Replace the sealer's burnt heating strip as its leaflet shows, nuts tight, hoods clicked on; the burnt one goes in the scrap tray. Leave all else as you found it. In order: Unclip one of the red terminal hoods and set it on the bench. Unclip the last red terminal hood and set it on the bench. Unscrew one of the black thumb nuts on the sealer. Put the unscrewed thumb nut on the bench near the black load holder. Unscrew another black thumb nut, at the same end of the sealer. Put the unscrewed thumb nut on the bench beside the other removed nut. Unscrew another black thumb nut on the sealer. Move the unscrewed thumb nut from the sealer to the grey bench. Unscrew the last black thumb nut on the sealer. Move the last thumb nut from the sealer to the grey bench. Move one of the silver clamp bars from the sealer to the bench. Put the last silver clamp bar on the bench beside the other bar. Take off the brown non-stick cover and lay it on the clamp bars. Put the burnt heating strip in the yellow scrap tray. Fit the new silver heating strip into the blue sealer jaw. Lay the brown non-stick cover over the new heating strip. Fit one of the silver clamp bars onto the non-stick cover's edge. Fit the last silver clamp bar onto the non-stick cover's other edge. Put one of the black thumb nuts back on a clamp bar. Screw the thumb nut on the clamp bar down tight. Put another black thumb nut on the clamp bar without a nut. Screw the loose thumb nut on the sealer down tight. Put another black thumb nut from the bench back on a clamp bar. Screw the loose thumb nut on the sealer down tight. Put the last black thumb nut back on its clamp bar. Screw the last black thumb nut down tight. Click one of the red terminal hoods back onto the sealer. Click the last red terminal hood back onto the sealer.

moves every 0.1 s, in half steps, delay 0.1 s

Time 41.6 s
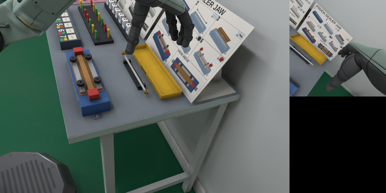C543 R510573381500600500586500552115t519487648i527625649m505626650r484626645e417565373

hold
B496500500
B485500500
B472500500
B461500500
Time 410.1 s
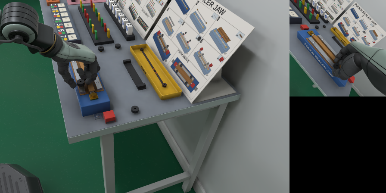C543 R456619395500600500573500568026t519534648i531579650m508578649r487548579e350564360

R502500499498432501500
R502500499499426503500
R502500499499420503500
R503500498499416503500
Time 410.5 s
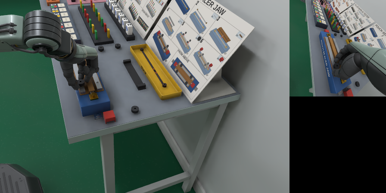C543 R456619395501600500527500596026t519534648i531579650m508578649r487548579e364563361

R502500499499414503500
R500500500499410503500t500501500i500497499m500499500
R501500502498410501500t500504500i500495499m500496500
R503498501498418501500i500495500
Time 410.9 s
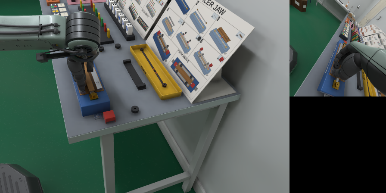C543 R456619395501600501461500592024t519534648i531577650m508578649r487548579e384557362

R500498500498450504500t500504500m500496500
Rt500501500i500499500m500499500
R499500498498498501500t501514495i499493497m499494497r500500498
Rt502523492i498489495m499491495r500500496
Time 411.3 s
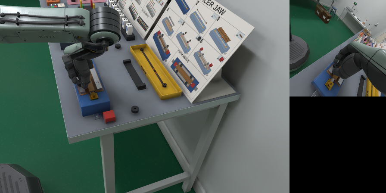C543 R456619395500600500435500576019t520537648i531575650m508575650r487548579e396551365

R499500498500506500500t502519493i498490496m499492496
R497498499500538500500t502521493i498489496m500490496r500500496
R497498499498572501500t503522493i498488497r500500497
R497498499500586500500t504523492i498487496m500489496r500500497
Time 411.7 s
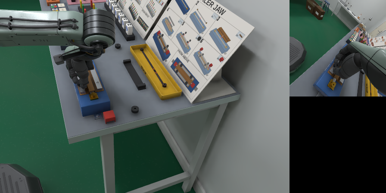C543 R456619395500600500452500587014t518540647i531574649m508573648r487548574e392553364

R497498499501590497500t505527490i498486495m499487495r500501497
R496500501499588498500t505527489i498485494r500501497
R498500501500586500500t505526490i498486495r500501497
R498498501502582499500t505523491i498488496m500489495r500501497
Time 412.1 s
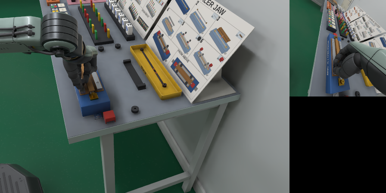C543 R456619395499600499517501598013t518541647i531573649m507573649r487549571e373561361

R498498501501576497500t505521493i497490497m500491497
R498498501499570498500t505518494i497491497m501492497r500501498
R498498504499566498500t504516495i498491497m500493497r500502499
R499500503499560498500t504514496i498492498m500494497
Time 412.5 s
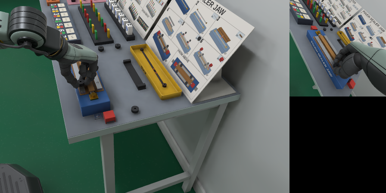C543 R456619395499600500568501573013t519540648i531574650m508573649r487551568e355564361

R498500501499556498500t504512497i499493498m500495498
R499498503499552498500t504511497
R499498503499550498500t503511497
R499500503499548498500t503511497i498494498m500496498
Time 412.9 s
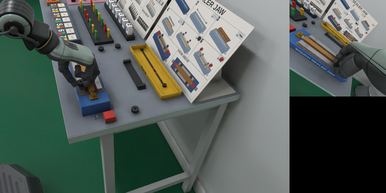C543 R455619395499600500592501538014t519540648i531573650m508573649r487552567e347564360

R499500503499548498500t503510497
R499498503499548498500
R499498503499550498500
R501500502498552501500t503513496i499492497m500494498
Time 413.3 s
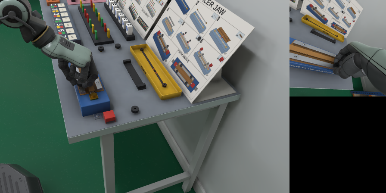C543 R455619395500600501600500501015t519540648i531574650m508573649r487552567e345564359

R502500503498556501500t503515495i499491497m500493497
R502498503497560499500
R502498503497564499500t504516495i498491497m500493497
R502500503500570500500
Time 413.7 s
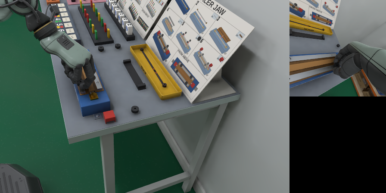C543 R455619395500600500591500458014t519540648i531573649m508573649r487552567e350564361

R502498503500576500500
R504498502498580501500t504517494
R504498502498582501500
R503498501499582503500
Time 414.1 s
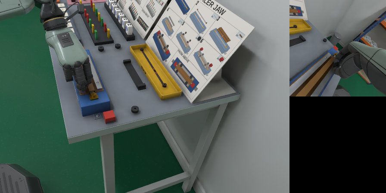C543 R455619396501600501551500414014t519540648i531573649m508573649r487552567e362562370

R503498501499574503500t503513496i499493498m500494498
R503498501498548504500t501504499i499497499m500498499
R503498501498522501500t500499500i500501500m500501500
hold
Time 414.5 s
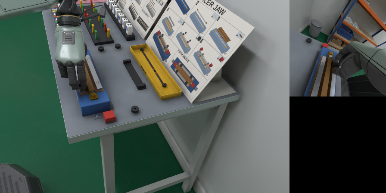C543 R456619396500600500508500400015t518539648i531574650m508573649r487552567e376558379

Rt501500500i500501500m500501500
Rt501500500i500501500m500501500
Rt501498500i500502500m500502500
R502498499499494503500i500503500m500502500
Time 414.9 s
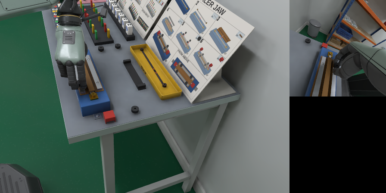C543 R456619396501600500507500400018t519538648i531575650m508575649r487552567e377557380

R500500500501464502500i500502500m500502500
R497500499500430500500
R496500498499416498500i500499500m500500499
R496500498501416497500i500499500r500499502
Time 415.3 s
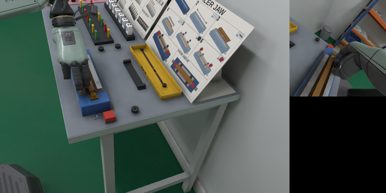C543 R456619396499600500542500409022t519536648i531578650m508577649r487552567e370560376

R497500499502418499500t500498500i500501500m500501500r500498506
R499500498500422500500t500498501m500501501
R499500498501428497500r500499507
R499500498501432497500t500499501r500499506
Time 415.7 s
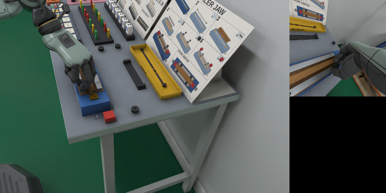C543 R456619396499600499587501450024t519535648i531578650m508578649r487550573e355564365

R497500499502438499500r500499505
R499500498502442499500m501501500r500499503
R501500497502446499500
R499500498502450499500
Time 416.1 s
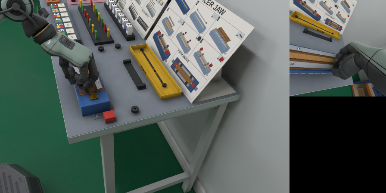C543 R456619396499600499600501495025t519534649i531579650m508579649r487549579e347564360

R499500498502452499500r500500501
R499500498502452499500
R500500500502452499500
R502500499500452500500
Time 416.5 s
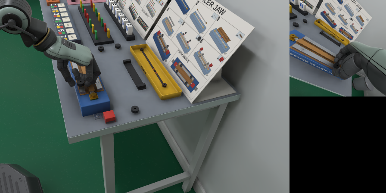C543 R455619395500600500594500533026t519534649i531579650m509579649r487549580e345564359

R502500499500448500500
R501502497500446500500
R501500497500442500500
R499500498501438502500
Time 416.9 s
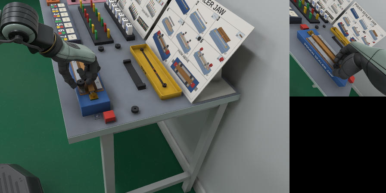C543 R456619395501600500574500568026t519534649i531579650m509579649r487549580e350564360

R502500499499432503500
R503500498498426501500
R503500501499420503500
R502500499499416503500
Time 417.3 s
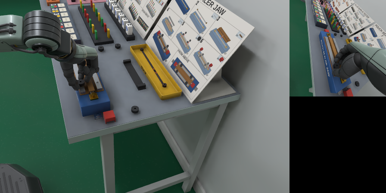C543 R456619395501600500528500596026t519534649i531579650m509579649r487549580e364563361

R502500499499412503500
R503500501499410503500t501503499i500499500m500499500
R503500501499412503500t501505499i500496500m500496500
R500498500498418501500t500505500
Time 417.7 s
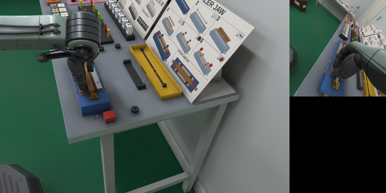C543 R456619395501600501461500592024t519535649i531578650m509579649r487549580e385557362

R498498501497448502500i500496500m500496500
Rt500504499i499497499m499499499r500500499
Rt502517494i498491497m499493497r500500497
Rt502520492i498490496m499492496r500500496
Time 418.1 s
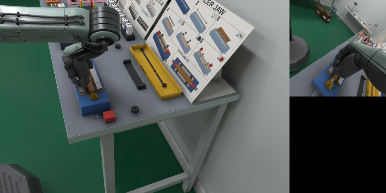C543 R456619395500600500434500576017t519539649i531575650m508575649r487549579e395551365

R500500500500506500500t503518493m500493497
R498498501500538500500t503522493i498488497m500491497r500500497
R497498499500572500500t503524491i498487496m500490496r500500497
R497498499500586500500t503527490i498486496m499489496r500500497
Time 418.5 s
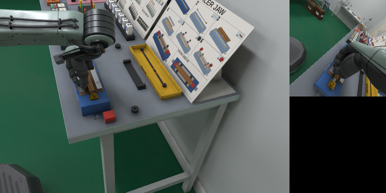C543 R456619395500600500451500587014t520541648i531574649m508573648r487549575e392553364

R497500499500590500500t503528489i498485495m499488495r500500497
R498500501501588497500t504526490i497486496m499489496r500501497
R497498502501586497500t503523491i497489496m500491496r500501497
R497498502499582498500t503520493i498490497m500493497r500501497
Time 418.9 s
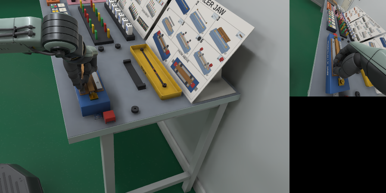C543 R456619395499600500517500599013t519541648i531574650m507572648r487549571e373561361

R498500501499576498500t502517494i499491497m501494498r500501497
R498500501501570497500t502515495i499493497m500495498
R499498503501566497500t502513496i498493498r499502499
R499500503499560498500t502512496i498494498m500496498
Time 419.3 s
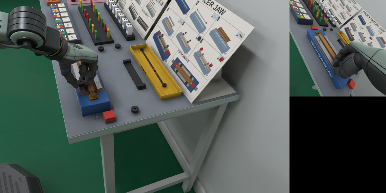C543 R455619395499600500568500573014t519540648i531574649m508573649r487551568e355564361

R499500503499556498500t502514496m500495498
R499498503499552498500i499492497
R501498502499550498500t503517494i499491497m500494497
R501500502499550498500t503518494
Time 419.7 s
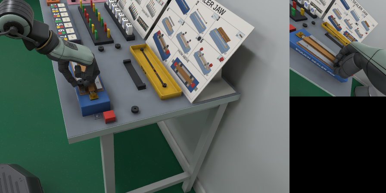C543 R455619395499600500592500538014t519540648i531574649m508573649r486552568e346564360

R501498502499548498500t503519494i498491498m500493498
R501498502499548498500t503520493i498490497m500492497
R501498502500550500500t503521493i498489497m500491497
R501498502498552501500t503519494i498490497m500492497
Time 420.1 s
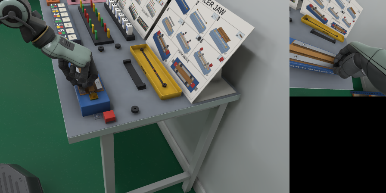C543 R455619395500600500600500501014t519541648i531574650m508573649r486552568e345564359

R501498502498556501500t503517495m500493498
R501500502500560500500t503516495i498492497m500494498
R501500502498564501500t502514496m500495498
R502500503498570501500t502512497i499494498m500496499
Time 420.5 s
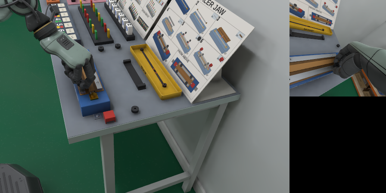C543 R455619395500600501591500458014t519540648i531574650m508573649r486552568e349564361

R502500503498576501500t501511497
R501500502498580501500t502511497m500497499
R503500501499582503500t502510497i499495499
R503500501499580503500t502509498
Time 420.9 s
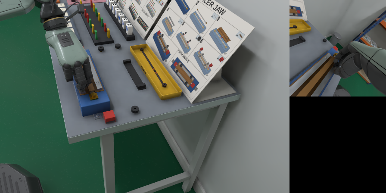C543 R456619396501600501551500414015t519540648i531574650m508573649r486552568e362562370

R503498501498574504500t502507498i499497499m500498499
R503498501499548503500t501502500i500499500m500499500
R503500501499520503500t500500499i500500499m500501500
R500498500499506503500t500499500i500501500
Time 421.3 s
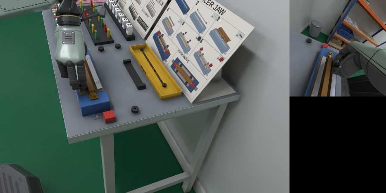C543 R456619396501600500509500400016t518539649i531574650m508574649r486552568e376558379

Rm500501500
Rt501499500i500501500m500501500
Rt501497500i500503500m500503500
Ri500504500m500504500
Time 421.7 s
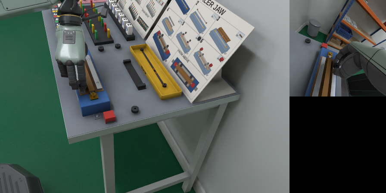C543 R456619396500600500507500400019t518537648i531576650m508576650r486552568e377557380

R500500500500494500500i500503500m500503500
R500502500500464500500i499500500m500501500r500498504
R497502499500430500500t500499500r500499506
R493500497500418500500r500499506
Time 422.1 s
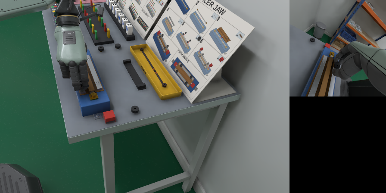C543 R456619396499600500526500404025t519535648i531579650m508579650r486551570e374559378

R496500498502416499500r501499506
R499500498501418497500r501498505
R499500498501422497500i500501500r501498505
R499500498502426499500r500499503
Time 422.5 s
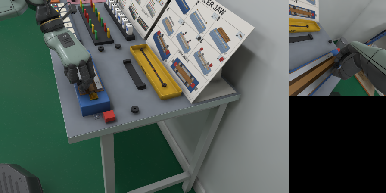C543 R455619396499600500578500438025t519534648i530578650m508579650r487549577e358563367

R499500498502432499500
R498500497501438497500
R499500498501442497500
R499500498502446499500
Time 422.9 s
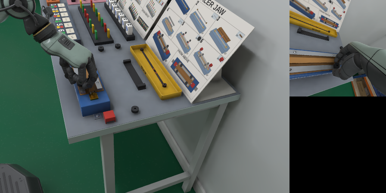C543 R455619395499600499599501484026t519534648i530579650m508579650r487548580e348564360

R499500498502450499500
R501500497502452499500
R502500499500452500500
R500500500500452500500
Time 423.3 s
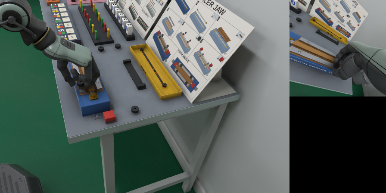C543 R455619395500600500597500524026t519534648i530579650m508579650r487548580e345564359

R500500500502450499500
R501500497502448499500
R501500497500446500500
R502500499498444501500
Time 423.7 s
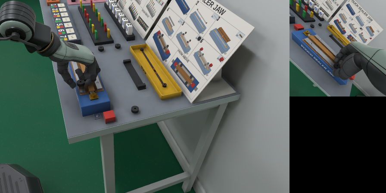C543 R455619395501600500580500560026t519534648i530579650m508579650r487548580e348564360

R502500499499440503500
R502500499501434502500
R502500499501428502500
R502500499499422503500
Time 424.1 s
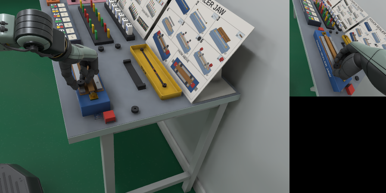C543 R456619395501600500543500590026t519534648i530579650m508579650r487548580e359563361

R502500499498416501500
R502500499498412501500
R502500499499412503500t501501500i500499500m500499500
R503500501498412504500t501504500i500495500m500496500
